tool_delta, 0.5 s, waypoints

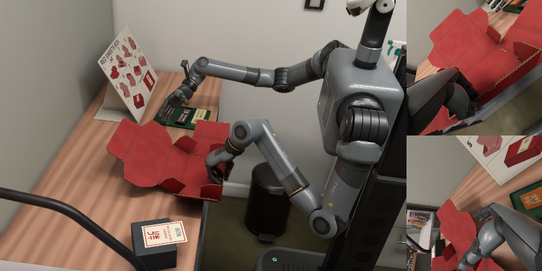R -64 804 1338, 3 7 -100, -78 63 2, 96, tips 17 -13 122, 29 106 123, 6 107 124, -18 107 121. L 110 879 1046, 19 98 -3, 97 -19 -16, 0, tips 16 -29 123, 23 -43 122, 6 -43 122, -13 -48 121. Base. Camera 931, 3 56 82, 100 -6 0

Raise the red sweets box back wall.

R496511502499506504499t500499500i500502500m500500500r500499500 L500500501499500500500t506465484i498517490m500508495r500499500 B500500500
